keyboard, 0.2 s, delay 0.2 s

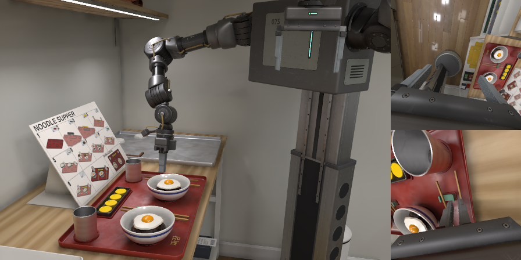R -116 478 1170, -5 97 -25, 15 25 96, 12. L 244 50 732, 0 100 0, -97 0 23, 110. Base. Camera 1324, 1 26 96, 100 -2 0

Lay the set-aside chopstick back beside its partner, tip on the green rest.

R> d5 w1 i5 l1
